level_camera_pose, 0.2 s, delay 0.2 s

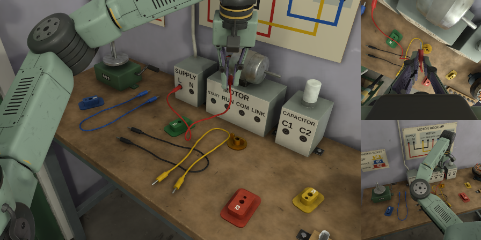R 104 359 622, 2 99 10, 98 0 -17, 11. Base. Camera 549, -2 61 79, 100 3 0
R526590405502599510598500483011 B500500500

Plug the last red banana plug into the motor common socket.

R528610407507599509578500437000
